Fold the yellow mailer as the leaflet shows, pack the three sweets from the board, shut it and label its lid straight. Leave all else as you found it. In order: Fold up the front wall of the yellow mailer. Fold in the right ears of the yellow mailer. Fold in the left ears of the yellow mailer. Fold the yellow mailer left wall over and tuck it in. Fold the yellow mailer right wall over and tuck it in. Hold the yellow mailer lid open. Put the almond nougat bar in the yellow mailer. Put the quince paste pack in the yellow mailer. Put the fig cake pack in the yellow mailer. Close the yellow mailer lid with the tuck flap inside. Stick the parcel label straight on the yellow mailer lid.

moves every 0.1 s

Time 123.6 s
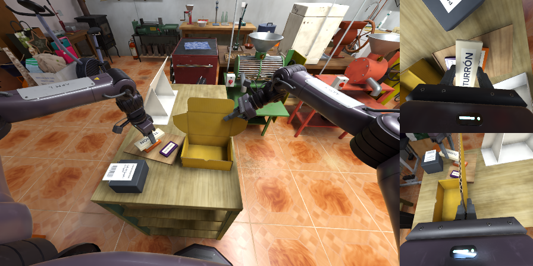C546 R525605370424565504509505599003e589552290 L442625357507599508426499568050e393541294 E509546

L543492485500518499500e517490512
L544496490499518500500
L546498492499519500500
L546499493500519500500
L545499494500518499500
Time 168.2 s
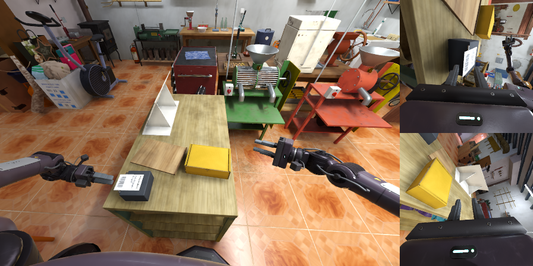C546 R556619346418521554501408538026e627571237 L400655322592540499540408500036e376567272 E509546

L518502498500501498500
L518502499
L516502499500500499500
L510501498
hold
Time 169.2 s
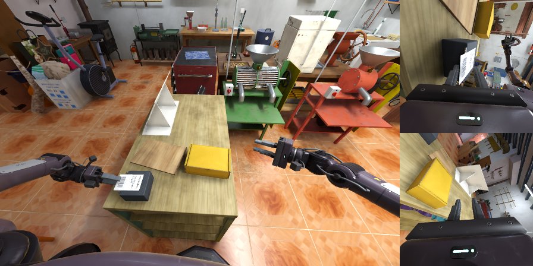C546 R556619346418521554501408538026e627571237 L407657322593537498538407500030e376568270 E509546

hold
hold
hold
hold
hold
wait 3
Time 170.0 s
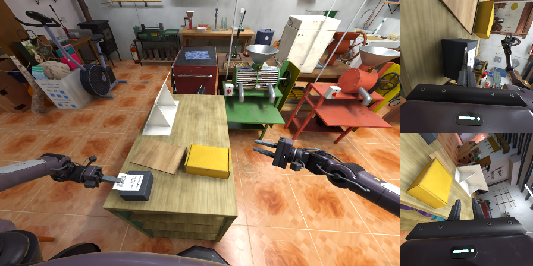C546 R556619346418521554501408538026e627571237 L407657322593538498538407500000e376568270 E509546

L500499498
hold
hold
L500485498
L501471498
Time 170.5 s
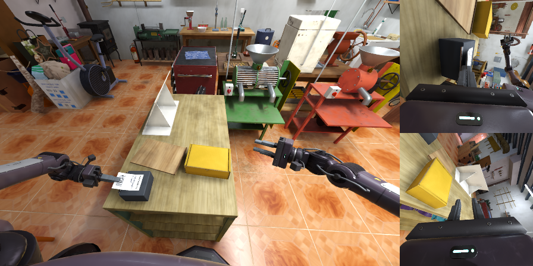C546 R556619345418521554501408538026e627571236 L407652321593538499538407500000e375567269 E509546

L506463500501498500500
R500500498500500500474 L514464502501495500500
R500503501496501500500 L520477503500493500500
R500507504492502500500 L524491504500491500500
R500509505490502499500 L527496506500489500500
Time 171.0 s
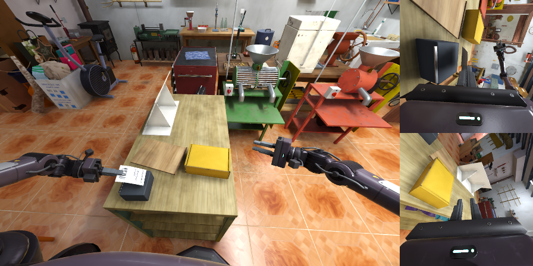C546 R556622347419525554502411545010e626571238 L416641324592538510538408504000e370557256 E509546

R499512506488503499500 L532497508500487499500
R498514507485504499500 L541498510500484499500
R498516508483504499500 L548498511500481500500
R498517509482504499500 L550498511500480500500
R498517509481505499500 L550499511501480500500
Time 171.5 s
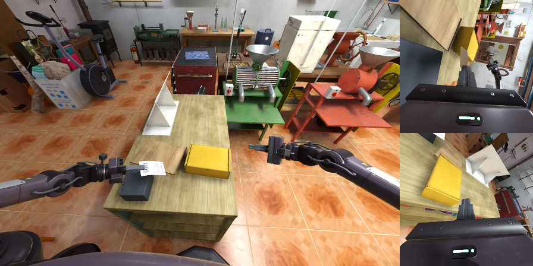C546 R555630352424543549505429570000e624573245 L440640330584538538534407516000e369554250 E509546

R498517509481505498500 L550499512501480500500
R497517509482504498500 L550499511500480500500
R497516509482504499500 L550500511500481500500
R498516509482505499500 L550500511500481500500
R498517509482505499500 L550499511500480500500e516532539
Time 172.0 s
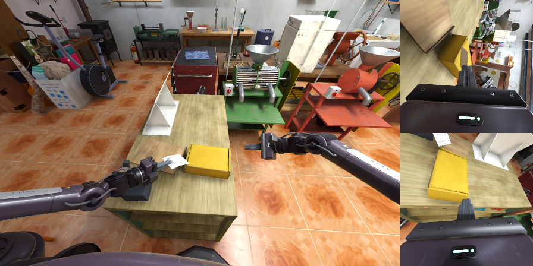C546 R553640357429559537511457590000e618575258 L467639337565537566526407527000e371563260 E509546

R494517508483504499500 L550498510501480500500
R488516508485503498500 L549498511501481500500
R479515508489503499500 L549500511500481501500
R465515507e479507523 L549499511500480501500
R461513505498500499500 L548499510500480500500
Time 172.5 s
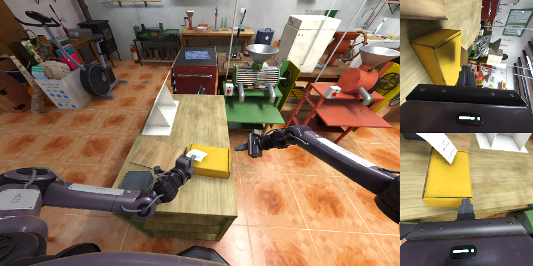C546 R541649362431567527514476596000e608577271 L494639343537537585514407534000e391588282 E509546

R469507503 L548499510500481500500e578548531
R480504501 L544499509500483501500e581537524
R491502500 L536499506500486501500e570524515
L524499504501490500500
L510499501
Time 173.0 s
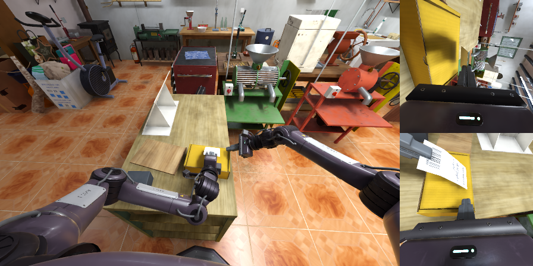C546 R533651363431567527514476596000e602579275 L512639348514537592505407537000e427605293 E509546

L501499499
hold
L498499500500500500500
hold
hold
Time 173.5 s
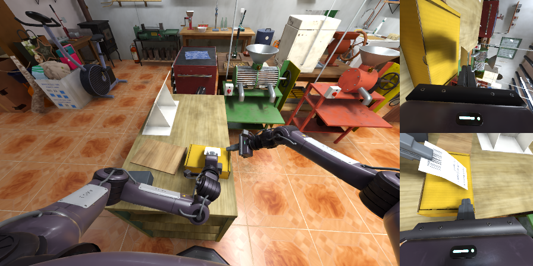C546 R533651363431568527514476596000e603579275 L512639348514537592505407537000e429605293 E509546

hold
L499498498
R499499498 L498498498
hold
L498499498
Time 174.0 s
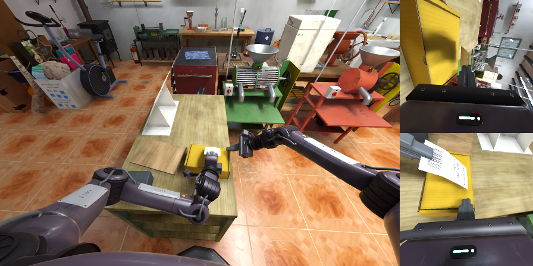C546 R533651363431568527514476596000e603579275 L512638348514537592505407537000e429605293 E509546

hold
hold
L500504498501500500500
L502509498e502508492
L502513497e501512488
L502515496499500500500e500510490
